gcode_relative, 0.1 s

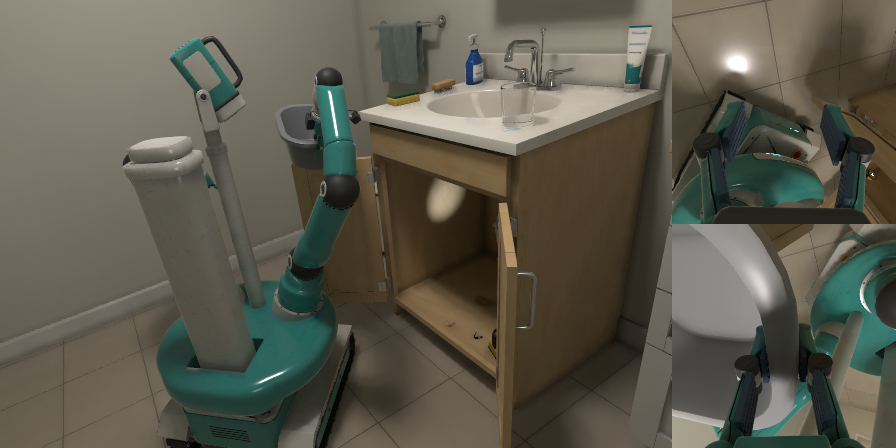R 213 -239 819, 35 37 -86, -80 -37 -48, 19. L 445 305 554, 21 -25 -95, 53 -79 32, 65. Camera -986 -673 1185, 85 30 -43, 26 -96 -14

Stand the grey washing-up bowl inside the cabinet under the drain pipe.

T1 G91 G1 X-17.8 Y-13.3 Z-16.8 A-1.0 B2.0 C-2.9 S0.0
T2 G91 G1 X0.1 Y0.0 Z0.3
